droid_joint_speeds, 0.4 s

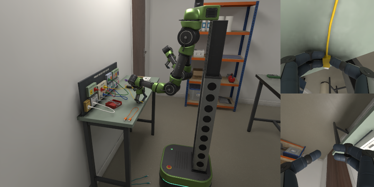R joints 43 -5 136 -53 -115 -100, 251 -518 1052, 9 -28 -95, 85 52 -7, 26, tips 0 -22 130, 12 21 131, -12 21 131. L joints -16 8 89 39 -111 85, 439 55 859, -10 6 -99, -54 -84 0, 10, tips 0 13 126, 12 -14 129, -12 -14 129. Torso joints 703. Base. Camera 77 1488 1544, 23 -90 -37, -97 -25 0

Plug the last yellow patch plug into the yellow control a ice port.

[0.00, 0.00, 0.00, 0.00, 0.00, 0.00, 0.79, 0.000, 0.000, 0.000, 0.000, 0.000, 0.000, 0.000, 0.000, 0.000, 0.03, -0.07, 0.40, 0.10, -0.12, 0.20, 1.00, 0.000, 0.003, 0.005, 0.000, -0.002, 0.000, 0.000, 0.003, 0.000, 0.000, 0.000, 0.000, 0.000]
